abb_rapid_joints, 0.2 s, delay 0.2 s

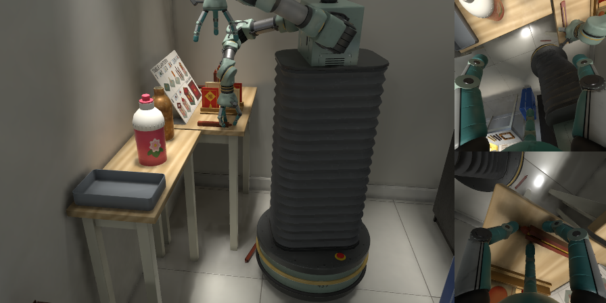R joints 76 35 -114 109 -135 76 -109, 406 -164 763, -1 0 -100, 98 -17 -1, 46, tips 0 -31 147, 27 16 147, -27 15 146. L joints 118 22 -89 96 -105 122 -56, 448 69 1202, 0 0 -100, 0 -100 0, 142, tips 0 82 147, 71 -41 147, -71 -41 147. Torso joints 398. Base. Camera 435 1537 1465, -1 -89 -45, -100 2 -2
T_ROB_R: MoveAbsJ [75.5,34.9,-114.1,109.1,-135.3,76.4,-109.3], vmax, fine, tool0;
T_ROB_R: g_MoveTo 46.1;
T_ROB_R: Set_thumb [0.0,-31.0,146.9];
T_ROB_R: Set_index [27.1,15.7,146.8];
T_ROB_R: Set_middle [-26.7,15.5,146.3];
T_ROB_L: MoveAbsJ [118.1,22.3,-89.5,95.7,-104.7,121.5,-56.2], vmax, fine, tool0;
T_ROB_L: g_MoveTo 142.1;
T_ROB_L: Set_thumb [0.0,82.0,146.6];
T_ROB_L: Set_index [71.1,-41.0,146.5];
T_ROB_L: Set_middle [-71.1,-41.0,146.5];
Set_torso [398.5];
Set_base [0.0,0.0,0.0];

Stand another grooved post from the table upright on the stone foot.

T_ROB_R: MoveAbsJ [74.8,34.7,-114.3,108.6,-136.2,75.8,-108.7], vmax, fine, tool0;
T_ROB_R: g_MoveTo 44.9;
T_ROB_R: Set_thumb [0.0,-31.4,146.8];
T_ROB_R: Set_index [25.0,14.7,147.3];
T_ROB_R: Set_middle [-24.7,14.4,146.8];
Set_base [-0.1,-0.2,0.0];
